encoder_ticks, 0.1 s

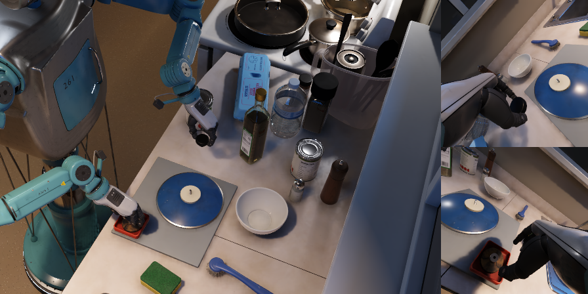R joints 18 61 -46 134 17 -71 75, 373 -241 83, 3 13 -99, 99 -14 1, 39, tips 15 10 125, 15 84 126, 7 44 74. L joints 76 27 -89 107 39 -76 73, 480 45 147, 0 0 -100, -98 21 0, 20, tips 15 -23 124, 15 -71 126, 6 -45 63. Torso joints 444. Camera 814 -1000 1448, -16 61 -77, 94 33 6
2249,2741,1526,3570,2246,1239,2904,39,15,10,125,15,84,126,7,44,74,2909,2352,1040,3262,2490,1187,2879,20,15,-23,124,15,-71,126,6,-45,63,444

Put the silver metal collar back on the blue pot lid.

2259,2738,1509,3566,2244,1208,2869,39,15,10,125,15,84,126,7,44,74,2909,2352,1040,3262,2490,1187,2879,5,16,-39,120,17,-56,122,6,-45,63,444
